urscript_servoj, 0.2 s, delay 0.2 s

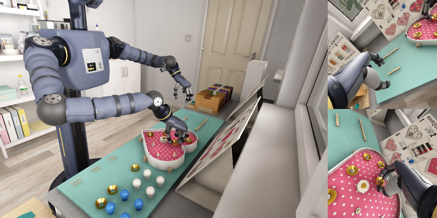R joints 63 33 -73 88 58 -55 17, 606 -78 65, 0 0 -100, 78 62 0, 24, tips 16 26 124, 23 66 125, 6 64 125, -10 43 56, -22 42 51. L joints 54 61 -56 119 50 -72 45, 521 245 142, 0 0 -100, -99 16 0, 56, tips 15 -11 124, 24 -82 126, 6 -82 125, -10 -40 66, -22 -39 59. Torso joints 648. Base. Camera 804 -716 489, -35 85 -39, 92 40 6
servoj([1.0978, 0.5719, -1.2701, 1.5430, 1.0074, -0.9657, 0.2898]) # right
rq_move(191) # right
set_thumb([0.016, 0.026, 0.124]) # right
set_index([0.023, 0.066, 0.125]) # right
set_middle([0.006, 0.064, 0.125]) # right
set_ring([-0.010, 0.043, 0.056]) # right
set_little([-0.022, 0.042, 0.051]) # right
servoj([0.9347, 1.0663, -0.9776, 2.0834, 0.8793, -1.2570, 0.7794]) # left
rq_move(106) # left
set_thumb([0.015, -0.011, 0.124]) # left
set_index([0.024, -0.082, 0.126]) # left
set_middle([0.006, -0.082, 0.125]) # left
set_ring([-0.010, -0.040, 0.066]) # left
set_little([-0.022, -0.039, 0.059]) # left
set_torso([0.648])
set_base([0.000, 0.000, 0.0000])

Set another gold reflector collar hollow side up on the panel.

servoj([1.0796, 0.5646, -1.2749, 1.5273, 0.9942, -0.9451, 0.2851]) # right
rq_move(231) # right
set_thumb([0.015, 0.037, 0.121]) # right
set_index([0.023, 0.061, 0.124]) # right
set_middle([0.006, 0.059, 0.123]) # right
set_ring([-0.010, 0.043, 0.055]) # right
set_little([-0.021, 0.042, 0.051]) # right
servoj([0.9349, 1.0653, -0.9779, 2.0822, 0.8792, -1.2571, 0.7790]) # left
rq_move(107) # left
set_ring([-0.010, -0.041, 0.066]) # left
set_little([-0.021, -0.039, 0.059]) # left
set_base([0.000, 0.000, 0.0002])
